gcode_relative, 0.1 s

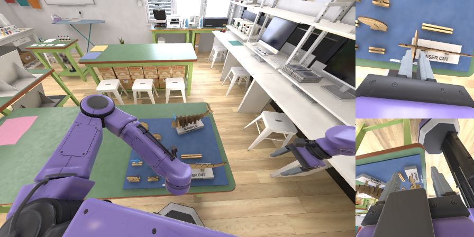R 404 -381 243, -10 41 -91, -97 -24 0, 70. L 321 54 179, 43 9 -90, 21 -98 0, 16. Base. Camera 127 15 761, 65 13 -75, 20 -98 0

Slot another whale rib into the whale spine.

T2 G91 G1 X10.0 Y4.3 Z1.3 A0.1 B0.0 C-3.8 S19.8
